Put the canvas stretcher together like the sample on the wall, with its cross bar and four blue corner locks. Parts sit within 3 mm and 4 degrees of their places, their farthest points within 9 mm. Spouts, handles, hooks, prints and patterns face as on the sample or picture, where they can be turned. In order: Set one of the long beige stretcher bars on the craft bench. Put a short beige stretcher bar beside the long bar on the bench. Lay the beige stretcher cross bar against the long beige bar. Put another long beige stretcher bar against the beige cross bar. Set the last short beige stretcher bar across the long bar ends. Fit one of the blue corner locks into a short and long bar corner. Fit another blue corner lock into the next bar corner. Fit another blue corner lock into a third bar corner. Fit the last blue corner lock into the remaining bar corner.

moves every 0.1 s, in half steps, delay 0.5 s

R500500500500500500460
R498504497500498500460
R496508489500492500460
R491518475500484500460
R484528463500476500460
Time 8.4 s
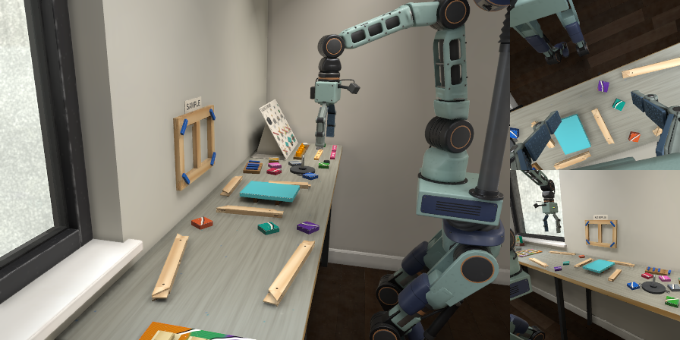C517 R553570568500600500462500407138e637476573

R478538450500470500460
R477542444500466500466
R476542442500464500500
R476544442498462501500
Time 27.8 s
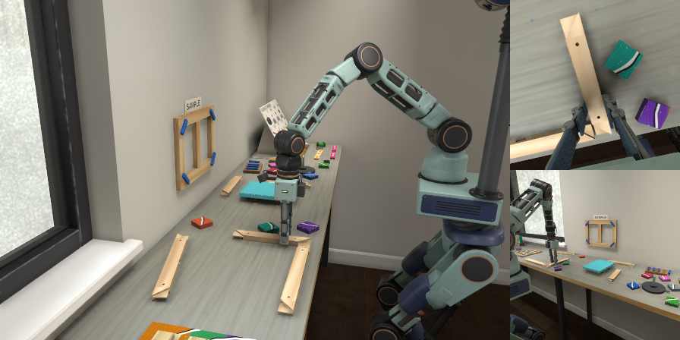C517 R522635539499600500525500597033e579511577

R500498500
R500486500
R503474498498500501540
R526470481494498501540
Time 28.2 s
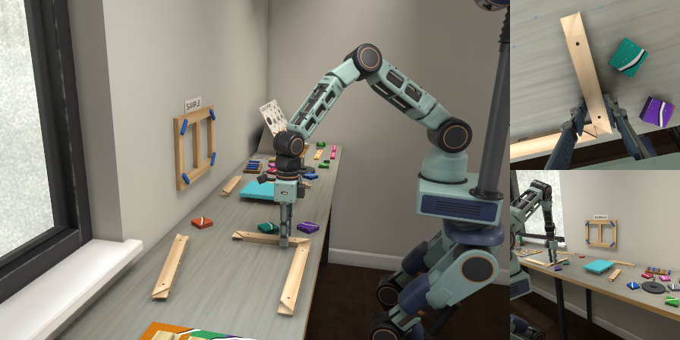C517 R522635537500600500525500597043e578512576

R549478465489496501540
R553496460488496502534
R546514467490496503500
R526526481494498501500
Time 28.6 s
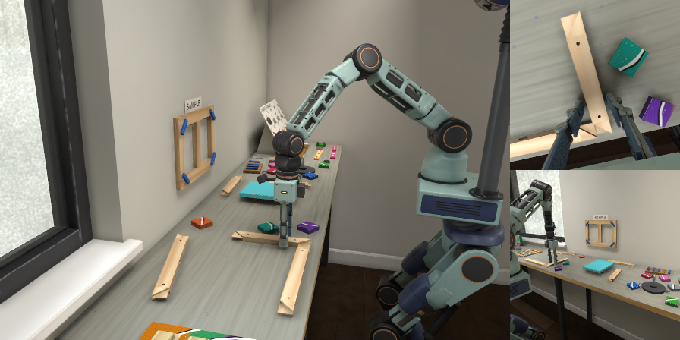C517 R522634537500600500525500597051e579511576

R509530492
R501526497
R501520497500500500494
R502522499
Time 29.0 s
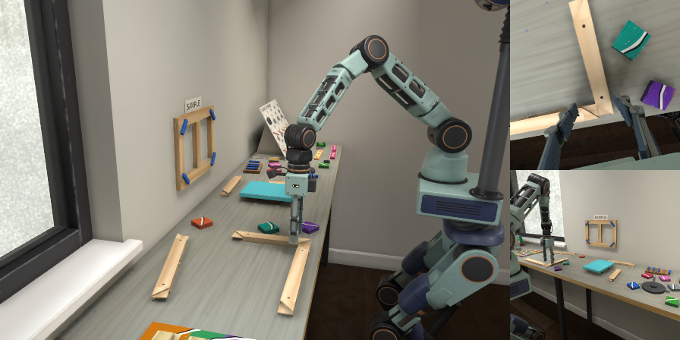C517 R530630531498600493523507597083e584505578

R503524498501502497483
R502524492
R502524492505502497481
R502522496505504497500
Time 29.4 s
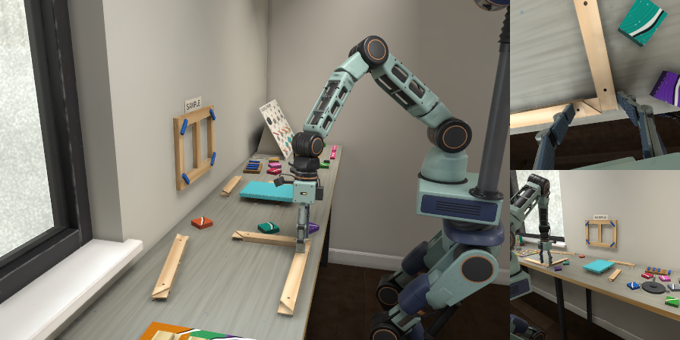C517 R533635528497599490522510597092e583506577

R502522496505504497475
R505526504504502495500
R506526510502502496478
R505526509502502499500
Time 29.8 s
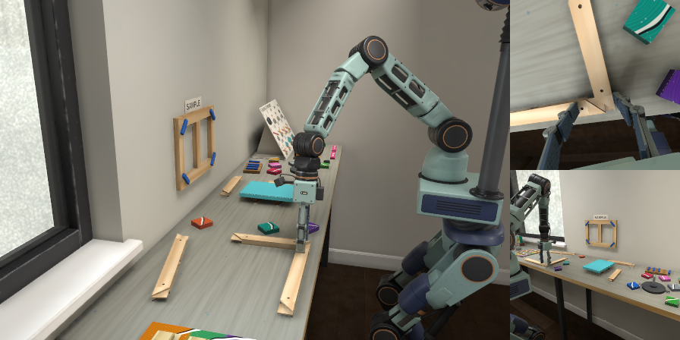C517 R533635526496599487522514597077e583507578

R505528509503500498484
R504532507505500497500
hold
hold
